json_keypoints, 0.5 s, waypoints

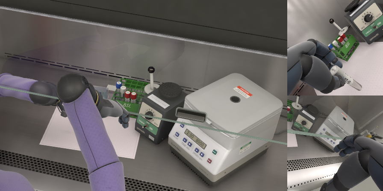R 522 10 331, 0 0 -100, 100 0 0, 83, tips 17 -11 104, 26 92 107, 7 92 107. L 588 311 138, 24 9 -97, -91 -33 -26, 13, tips 17 -24 105, 26 -53 106, 7 -53 106. Camera 82 -784 1180, 44 64 -63, 85 -53 6
{"right": {"points": [522.6, 10.2, 451.5, 471.0, 9.9, 331.6, 573.6, 10.0, 331.4], "thumb": [16.7, -10.8, 104.2], "index": [26.3, 91.7, 106.6], "middle": [7.2, 91.7, 106.6]}, "left": {"points": [558.5, 299.9, 253.5, 572.7, 305.5, 133.3, 603.1, 316.5, 142.1], "thumb": [16.8, -23.5, 105.4], "index": [26.3, -52.6, 106.4], "middle": [7.2, -52.6, 106.4]}}

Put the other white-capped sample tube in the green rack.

{"right": {"points": [522.7, 10.0, 451.4, 471.2, 9.9, 331.5, 573.8, 10.0, 331.3]}, "left": {"points": [644.5, 359.1, 288.0, 660.5, 363.6, 168.7, 679.5, 368.7, 173.2], "thumb": [17.8, -32.6, 102.9], "index": [26.3, -47.1, 104.1], "middle": [7.2, -49.5, 105.3]}}
